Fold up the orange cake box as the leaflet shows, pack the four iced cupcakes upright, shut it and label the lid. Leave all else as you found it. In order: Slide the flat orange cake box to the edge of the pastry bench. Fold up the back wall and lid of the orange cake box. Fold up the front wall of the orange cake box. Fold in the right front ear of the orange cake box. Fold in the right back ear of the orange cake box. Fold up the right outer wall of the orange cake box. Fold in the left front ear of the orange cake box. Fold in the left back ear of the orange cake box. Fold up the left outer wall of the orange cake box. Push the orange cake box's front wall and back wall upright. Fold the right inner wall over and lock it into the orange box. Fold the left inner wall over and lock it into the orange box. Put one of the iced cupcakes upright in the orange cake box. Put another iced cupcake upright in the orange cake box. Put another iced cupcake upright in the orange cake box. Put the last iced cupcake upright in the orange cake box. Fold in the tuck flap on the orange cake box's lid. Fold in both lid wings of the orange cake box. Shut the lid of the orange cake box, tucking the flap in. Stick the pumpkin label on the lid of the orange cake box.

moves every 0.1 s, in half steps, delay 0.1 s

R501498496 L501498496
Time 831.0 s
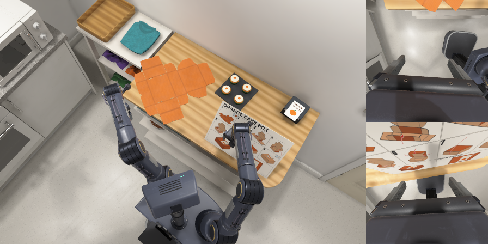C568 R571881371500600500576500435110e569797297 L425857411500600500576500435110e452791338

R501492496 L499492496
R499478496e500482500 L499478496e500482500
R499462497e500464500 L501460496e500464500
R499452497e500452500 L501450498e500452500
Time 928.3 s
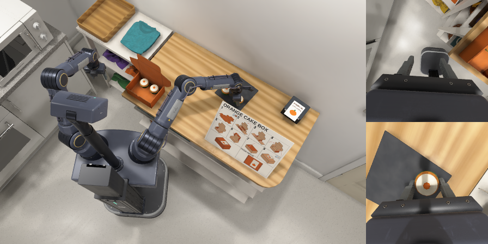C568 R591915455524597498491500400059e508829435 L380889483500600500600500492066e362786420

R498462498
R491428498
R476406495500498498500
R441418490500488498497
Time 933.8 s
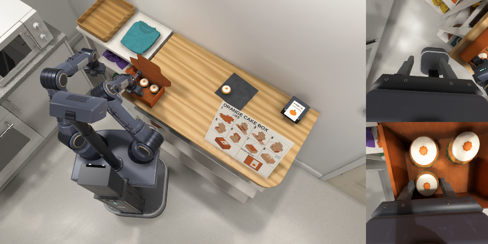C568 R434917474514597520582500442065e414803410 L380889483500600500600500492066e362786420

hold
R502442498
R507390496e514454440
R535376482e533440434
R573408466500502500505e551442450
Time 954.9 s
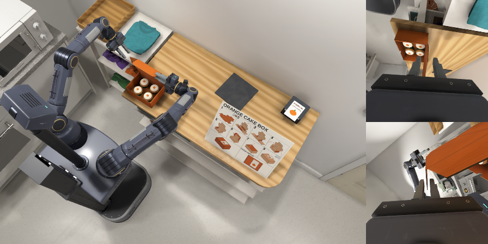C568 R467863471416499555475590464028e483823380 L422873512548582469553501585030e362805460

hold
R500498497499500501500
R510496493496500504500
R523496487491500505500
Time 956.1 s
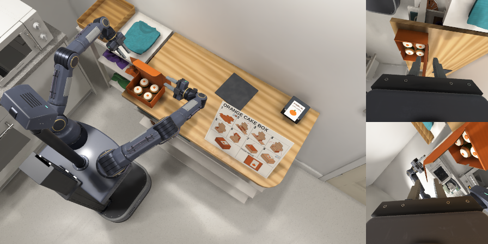C568 R482863462424517563468575442030e482816372 L422873512548582469553501585030e362805460

R523508487437526493500
R522510491437526493500
R517516498438526492500
R515518502438526492500
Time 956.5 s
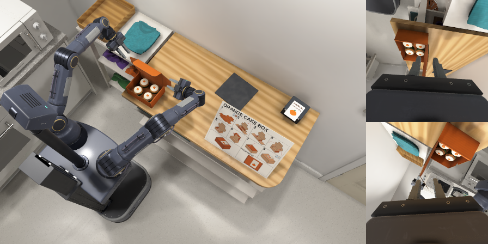C568 R487866460437548561458545421030e474806372 L422873512548582469553501585030e362805460

R512520510438526492500
R512522513439526493500
R509524516439526493500
R508524514444524492500
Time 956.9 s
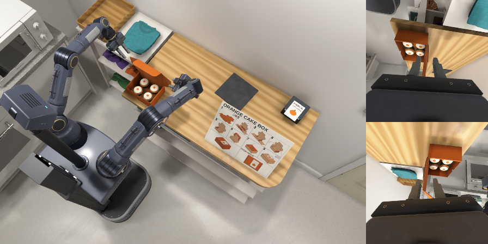C568 R490871462450574544444511418030e467805382 L422873512548582469553501585030e362805460

R504514510463516496500
hold
R499498496497502500500
R499498496
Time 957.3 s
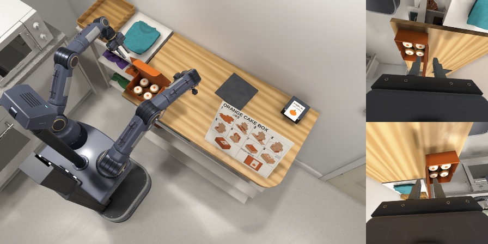C568 R490873464454582534439499421030e464807388 L422873512548582469553501585030e362805460

R497500500 L500500497
R490518507501498499500 L507516493501502499500
R480532513504498499500 L519534488503504497500
R474542516e491508519 L525544483
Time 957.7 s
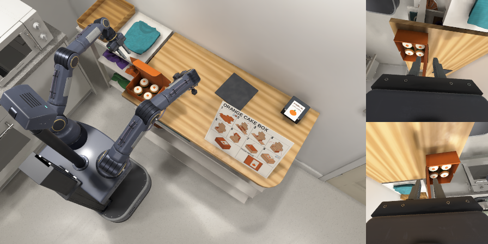C568 R489876465455582535439500420030e464807389 L424876511548582469554500584030e363806461

R475542517e491512522 L526542481
R475542517e495514521 L525540480
R475540515500500500470 L523540481500500500470
R484524509 L515524489
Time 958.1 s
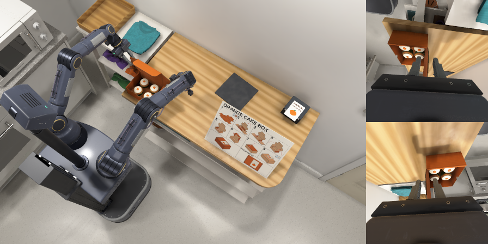C568 R484885469454582535439501420030e463809392 L429885507548582469555499584030e367808461

hold
L499498499
hold
hold
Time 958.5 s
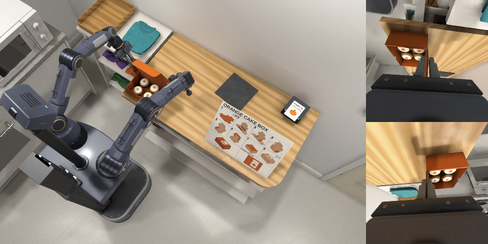C568 R483887470454582535440501420002e463809393 L430886507548582469555499584002e367808461

R497496497500504500500 L497498497500496500500
R493496493500520500500 L495498491500478500500
R488498487500540500500 L491498484500458500500
R482498484500556500500 L490498477500444500500
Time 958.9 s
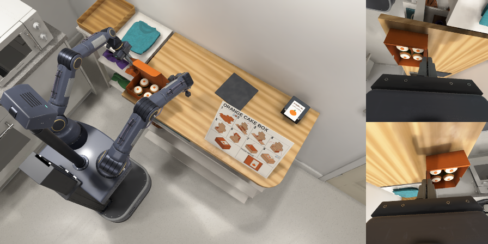C568 R482886469459582541429500429002e460805390 L429886506552582476542499591001e365803457

R479498484501562499500 L491498476500438500500
R479498486501564499500 L495498474501436499500
R478498488501564499500 L498498474501436499500
R476498492503566500500 L500498473503436497500e502462438
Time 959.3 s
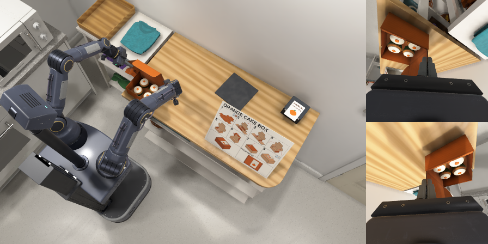C568 R478887466481581555406501467002e451793382 L428886501558581502499499600001e361792446

R475500493504564499500 L502500473503436497500
R473500495506562497500 L505500473503438494500
R472502496509562497500 L507502475506438492500
R472504499513558496500 L507502475507442490500
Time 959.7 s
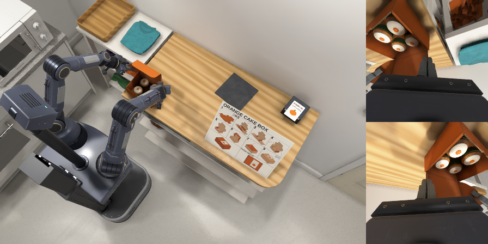C568 R473887465510579561401503512002e439787379 L429887496554579530455497589001e362787434

R475506499514554498500 L508504476508446488500
R477506499516550496500 L508508476509450486500
R477508499519544494500 L504508480510456485500
R482510498521538494500e528514510 L502510482515464481500
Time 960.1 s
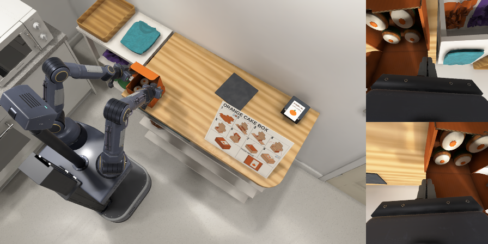C568 R468888465535571561412503547002e435786380 L430888491546571553425498567001e361786435

R486512497524528491500e528520521 L501512486516472479500
R490514493526516487500 L496514487522484480500
R492516488528506483500 L493516490525494480500
R493518487528502480500 L493518490529500478500
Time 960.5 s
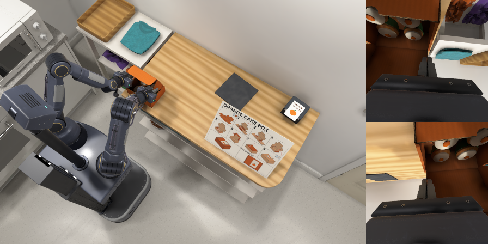C568 R466891464549555568419499559002e441791385 L430891489547555569417501556001e363791443

R495520488529500478500e530552556 L493520490530500480500
R493520490529500478500e536562559 L493520490530500480500
R495520491526500481500e536568557 L495520491526500481514e551564540
R496512493516500488500e523546536 L497510494516500488500e527546532
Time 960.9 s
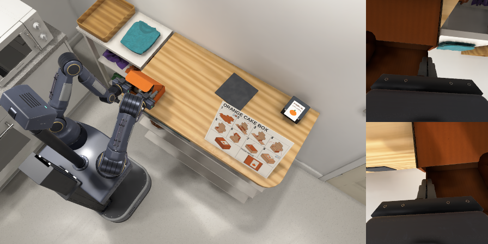C568 R465896462555532577419499559002e448803397 L429896487554532578418501557001e374803450

R497504497 L497502497
R499498499500500500500
R499498499 L493496493500500503509
L466484469500504506500e464484509
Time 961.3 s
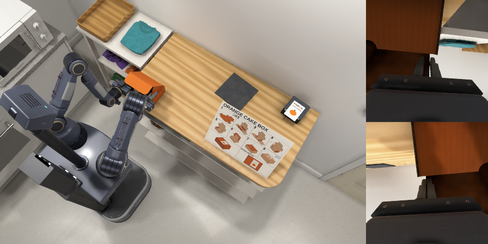C568 R464896462556529578419499559002e449805398 L428896486554529579418501557024e375805452

L438466448498514513509e429456500
L427452459496530528500e376418478
L434448482494546544508e331402450
L449452501494550552500e323416432
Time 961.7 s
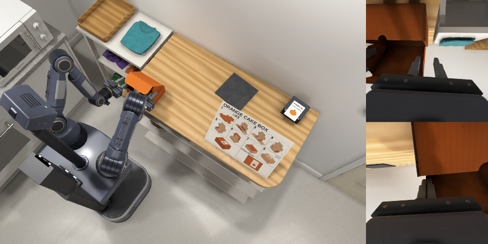C568 R464896462556529578419499558002e449805398 L416888479562542566431489571041e352791448

L467454503494552552500e356438421
L484454504494552552510e401458420
L493460501493548548500
L500460497491544544500
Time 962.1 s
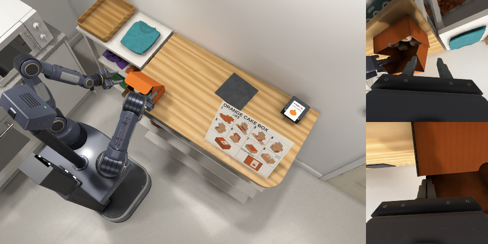C568 R464896462556529578419499559002e449805398 L412879480561567542467473591051e330781432

L506462495491544541511
L530464488483552538500e534498496
L554468482470560536510
L583474475458564531500
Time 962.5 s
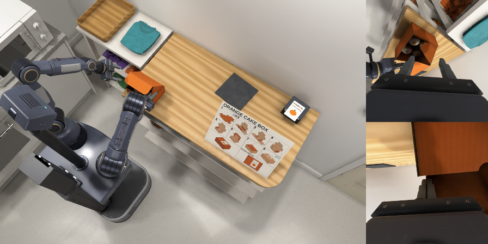C568 R464896462556529578419499559002e449805398 L417871479551585512509481598073e336780430

L605480466452562525500
L608488463454556518500
L602492466457552515500
L586500467467540511500
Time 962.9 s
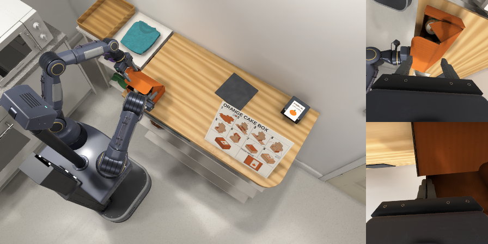C568 R464896462556529578419499558002e449805398 L439869473533588466548515586073e362792445

L569514466481522506500
L547520468
L521512481
L505502493
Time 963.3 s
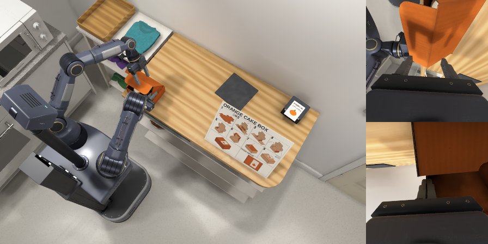C568 R464896462556529578419499558002e449805398 L449872467526586456556524579073e373801448

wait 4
R501500499
hold
hold
L500512500500500500497
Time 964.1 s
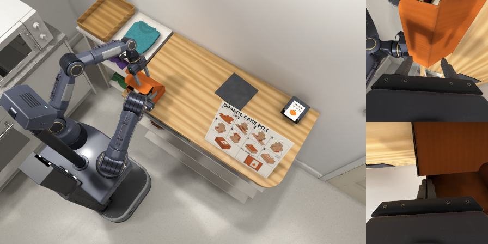C568 R465896462556529578419499558002e449805398 L449872467527586456556524580073e373800448

L500526503500500500486
L500534503504500496500
L501532501512500492475
L503528503517500489500
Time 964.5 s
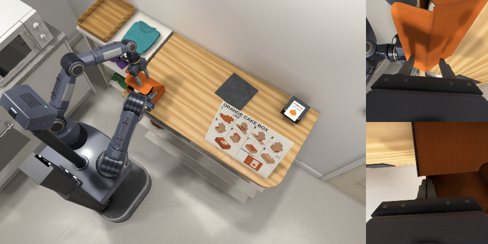C568 R465896462556529578419499558002e449805398 L450878468529586459556520580049e373801448

L504524507520500487500
L503520506519500488500
L503512503515500489500
L501506501509500495500
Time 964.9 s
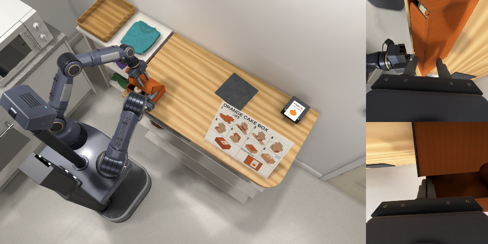C568 R465896462556529578419499558002e449805398 L451882469536588469557505582048e371798446

R499500499500500500514
hold
hold
hold
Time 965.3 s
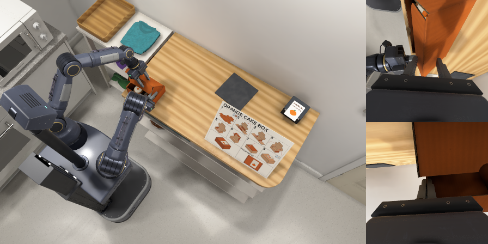C568 R465896462556529578419500558015e449805399 L451882469536588470557504582048e370798446

hold
R499496499
R495494491
R473482457e525494477
R456466418e540484458 L497502497503500497500
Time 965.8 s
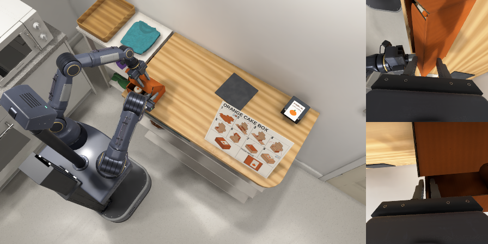C568 R464896460556529578419499558016e451804397 L451882469536588470557504582048e370798446

R487454395 L495510491513500491500
R524450399 L491520484523500484500
R530468432 L487526480528500480497
R512488472 L487528480529500478509
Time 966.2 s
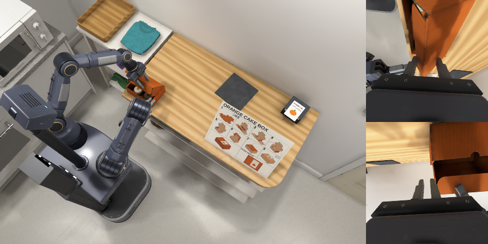C568 R463887441556529578419499558016e457797382 L450885468543588480557490582048e365793444

L488530484529500478500
L489532485530500480500
L491532487530500480500
L490530490529500481500
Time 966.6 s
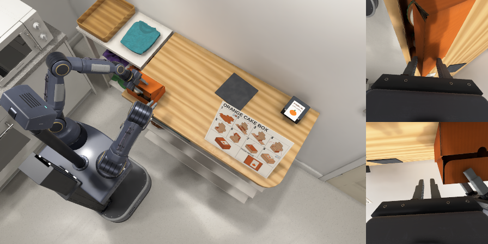C568 R464887440556529578419499558016e457797382 L448892465556583499554465577048e360791443

L493518493516500488500
hold
L499500499500500500500
hold
